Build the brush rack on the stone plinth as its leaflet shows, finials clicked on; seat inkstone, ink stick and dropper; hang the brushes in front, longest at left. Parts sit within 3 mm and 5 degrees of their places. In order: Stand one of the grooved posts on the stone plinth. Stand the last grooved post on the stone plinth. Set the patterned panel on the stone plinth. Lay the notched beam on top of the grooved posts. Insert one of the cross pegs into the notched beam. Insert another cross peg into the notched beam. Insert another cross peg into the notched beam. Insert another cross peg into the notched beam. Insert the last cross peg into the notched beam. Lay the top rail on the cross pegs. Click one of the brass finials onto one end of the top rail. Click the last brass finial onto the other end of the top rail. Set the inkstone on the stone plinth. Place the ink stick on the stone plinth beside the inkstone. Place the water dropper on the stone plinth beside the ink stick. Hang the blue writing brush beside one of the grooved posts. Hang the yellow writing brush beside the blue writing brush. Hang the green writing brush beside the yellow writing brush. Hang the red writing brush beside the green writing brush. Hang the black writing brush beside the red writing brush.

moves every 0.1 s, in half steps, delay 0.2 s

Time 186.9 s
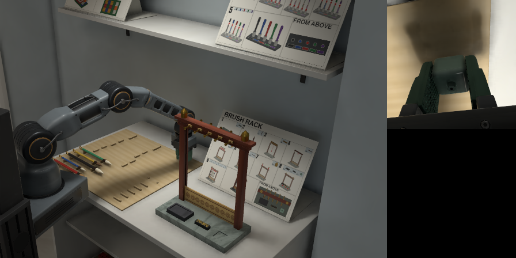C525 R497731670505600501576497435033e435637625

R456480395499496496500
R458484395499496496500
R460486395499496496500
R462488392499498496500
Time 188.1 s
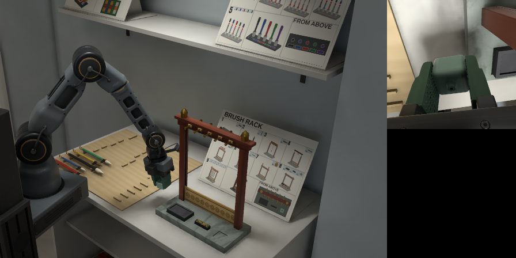C525 R479722605516599503579489440033e423605593

R559498404496500501500
R570500413497500505500
R581502419
R589504430499502506500
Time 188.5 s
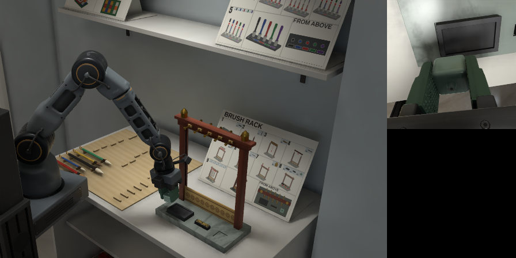C525 R490722581516599501579488440033e429609580

R592506438499502508500
R597510443499504508500
R597514447499506510500
R590522450500508512500
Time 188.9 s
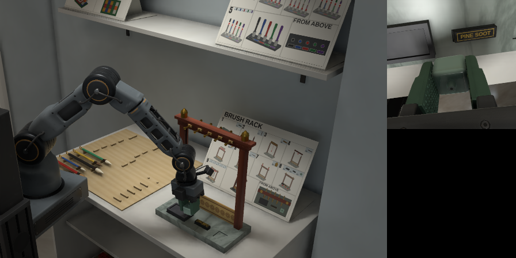C525 R506722567511599500579491439033e437618575

R580530452500508512500
R555534464499508508500
R528536484
R508526497
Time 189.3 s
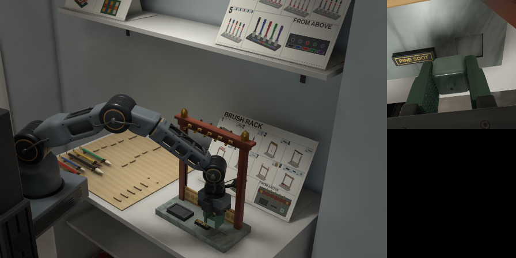C525 R525726556502600500576498435033e450640569

R502512500500500500500
hold
hold
hold
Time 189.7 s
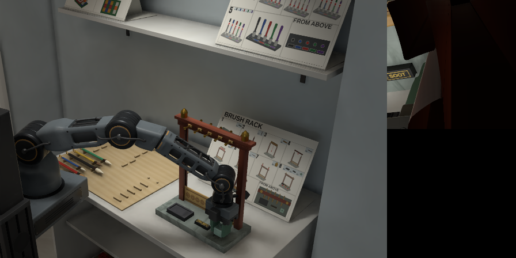C525 R529732553500600499575499434033e452649568

R500502500
R500506500
R500510500
R500510500
R500510500
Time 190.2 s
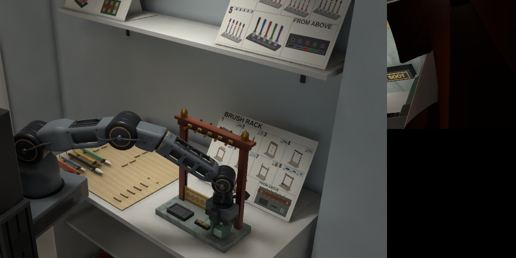C525 R529732553500600500575500434033e452649568

R500506500
hold
hold
R500500500500500500513
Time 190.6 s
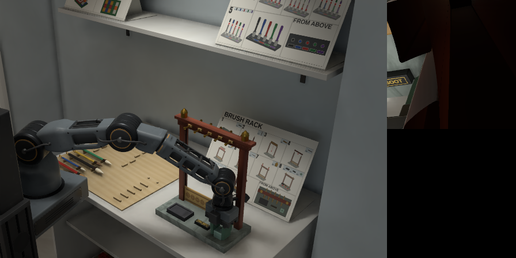C525 R529734553500600500575499434033e453651568

hold
hold
hold
hold
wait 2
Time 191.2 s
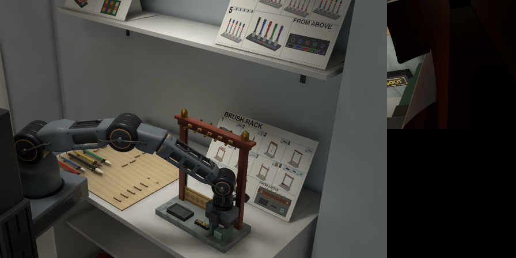C525 R529735553500600500575499434047e453651568

hold
R498482502
R497464505500498500471
R482450517501490494500
R463450534501480490500
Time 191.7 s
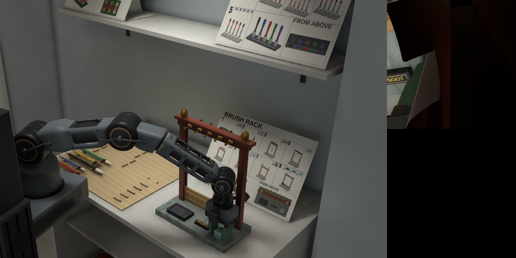C525 R529732553500600500575499434046e452650568

R436462548501474490500
R415480555499472494500
R405492557500472500500
R404498559499472504500
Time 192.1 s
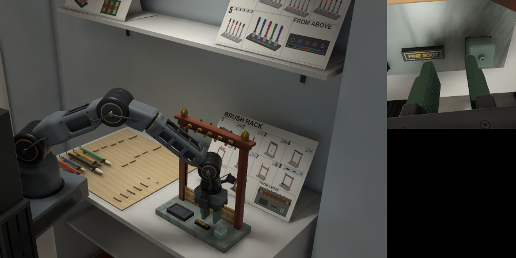C525 R519724561507600500584494446028e446632571

R404504563499472506500
R407506566499474508500
R411506568499474510500
R413506569499474510500
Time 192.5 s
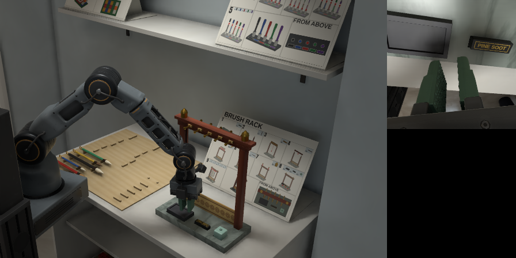C525 R499723574505600501593495464017e437616577

R414506573499476510500
R416504575499476510500
R418502577501474510500
R421500578501476510500
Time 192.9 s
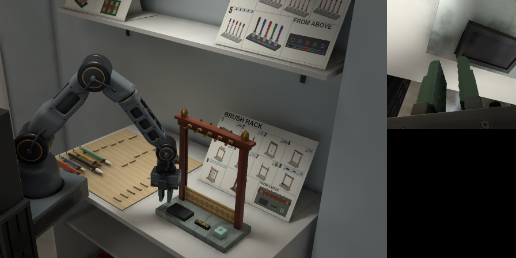C525 R480725590498600500598502482017e430609585

R423500580499476510500
R423498580499476508500
R423498580499476508500
R423498580499476508500
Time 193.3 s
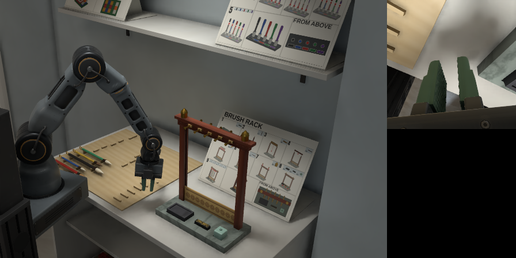C525 R464725607492600499600508500017e423605594

R423498580501476506500
R423496580501478506500
R421496578501478506500
R421496578499478506500
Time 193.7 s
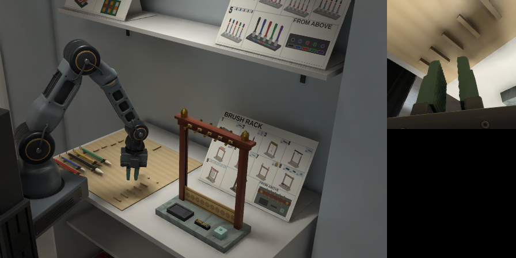C525 R445724626488599496597512520017e414602605

R418496577499478506500
R418496575501478506500
R416496573501478506500
R414496573501478506500
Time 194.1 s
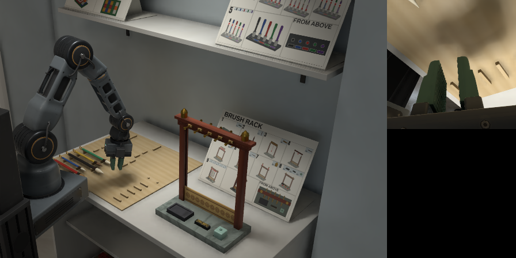C525 R430723640486599494593516534017e408602611

R414498571499478506500
R411500568499476506500
R408502564497476509500
R408504562495476509500
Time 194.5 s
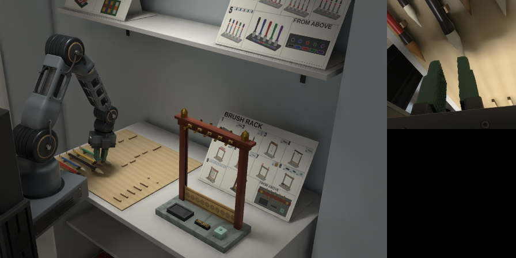C525 R412723655484598490585519549017e399602619

R406510564493476509500
R408516560494474511500
R419526550492474511500
R433536540490478512500
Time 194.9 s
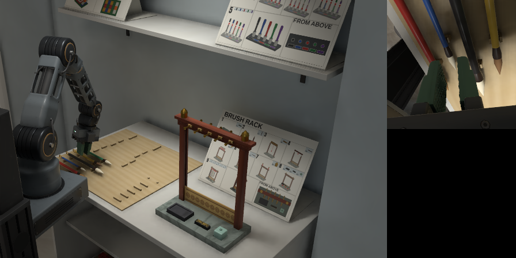C525 R390725669480596482572527564017e388608631

R457540523493486507500
R481536505
R493520497500500502500
hold
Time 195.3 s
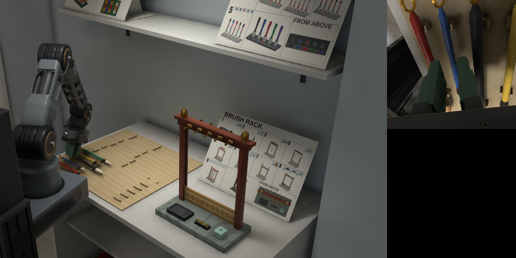C525 R380731675478594475563534570017e384615639

R500502502
hold
R500502500
R497510496
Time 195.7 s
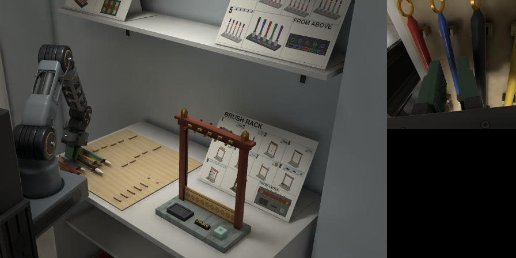C525 R379733674477594475562534570017e384616640

R495522493
R495526493498500500500
R495522495
R497514496
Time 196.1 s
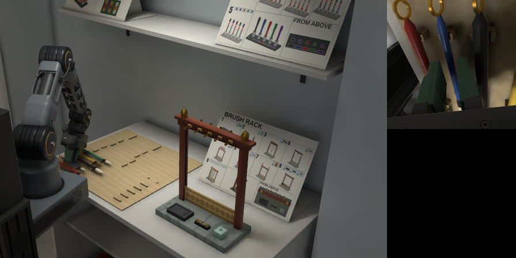C525 R379737673477594474562535570017e384618642

hold
hold
R500500500500500500483
hold
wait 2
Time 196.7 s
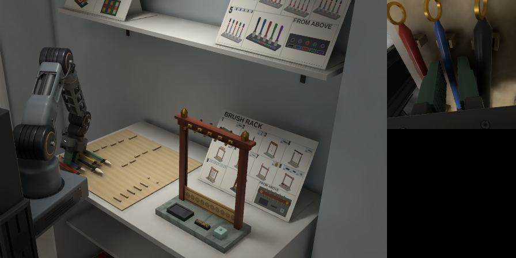C525 R378739673477594474562535570017e384620643

hold
hold
hold
hold
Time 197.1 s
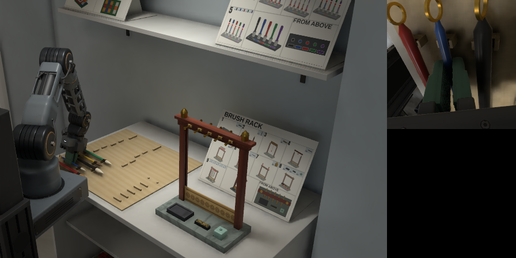C525 R378739673477594474562535570007e384620643

R500480500
R504462497500502500500
R522452485502514498500
R544452471503526493500
R559454463503534491500
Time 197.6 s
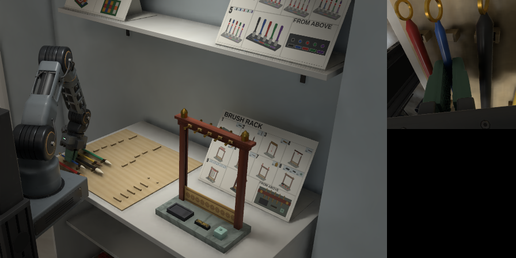C525 R378735673477594474563535570007e384617641

R565458460503536491500
R567462458504538489500
R569466457506538489500
R570468455506538487500
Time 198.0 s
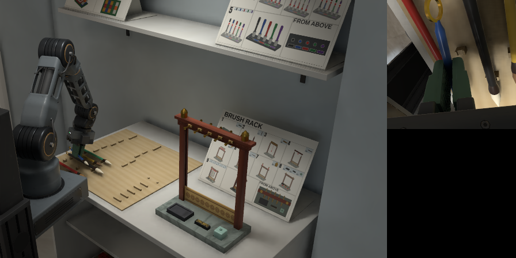C525 R390725665477596482579529554007e389607630

R570470455504536487500
R568472454506536487500
R568474454506536487500
R568474454506536487500
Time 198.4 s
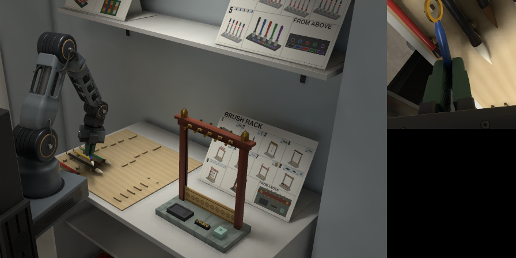C525 R404718656481598493593520531007e393599617

R568476452508536485500
R567478450508536485500
R565480450508536485500
R565482450508536483500
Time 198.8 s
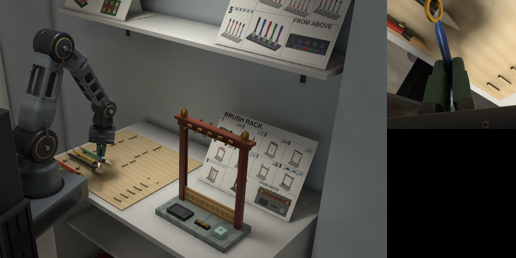C525 R419713645490599502599510505007e394595605

R565482448508534483500
R565482448508534483500
R565482448508534483500
R563482446507534481500
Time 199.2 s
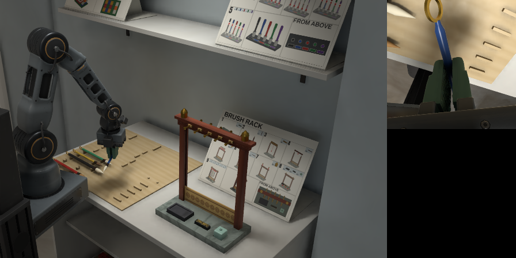C525 R432709634503600509598499480007e392592595

R562482444507534481500
R562482444509534480500
R562482442509534478500
R564482442509532478500
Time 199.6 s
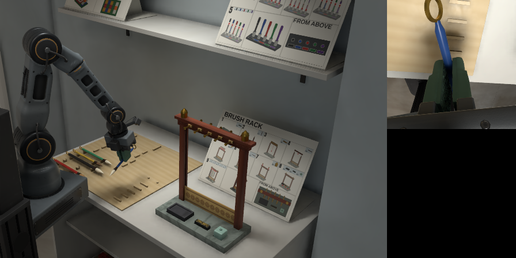C525 R446705622519597513589489455007e390591589

R564480442509532478500
R564480440509532476500
R564478438508532474500
R564476438508530474500
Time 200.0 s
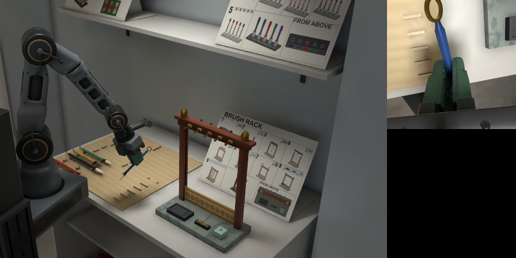C525 R458701610536592513573481434007e389590586

R566476438509528476500
R565476436510528474500
R563474436510528474500
R563472434510526472500
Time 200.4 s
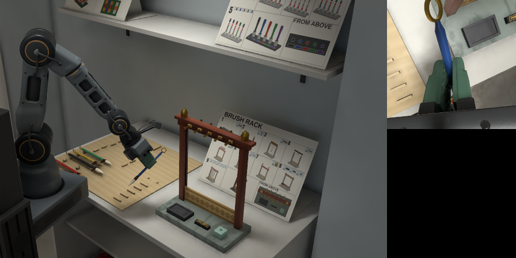C525 R473695595556582508550474417007e391590583

R565472434510526470500
R565474436510526470500
R566472440509524468500
R566472444509522468500
